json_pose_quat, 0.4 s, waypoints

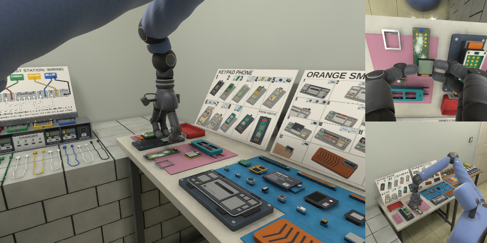R 655 -67 48, 0 2 -100, 19 98 2, 30, tips 0 -28 159, 15 25 160, -15 25 160. Base. Camera 209 -686 303, 62 74 -25, 76 -65 -3
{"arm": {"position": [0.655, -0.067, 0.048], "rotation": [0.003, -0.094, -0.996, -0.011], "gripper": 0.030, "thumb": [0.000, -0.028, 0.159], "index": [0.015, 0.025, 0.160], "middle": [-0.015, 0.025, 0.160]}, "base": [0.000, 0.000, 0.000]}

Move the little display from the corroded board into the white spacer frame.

{"arm": {"position": [0.696, 0.009, 0.061], "rotation": [0.019, -0.088, -0.996, 0.003], "gripper": 0.015, "thumb": [0.000, -0.025, 0.158], "index": [0.015, 0.022, 0.159], "middle": [-0.015, 0.023, 0.159]}}
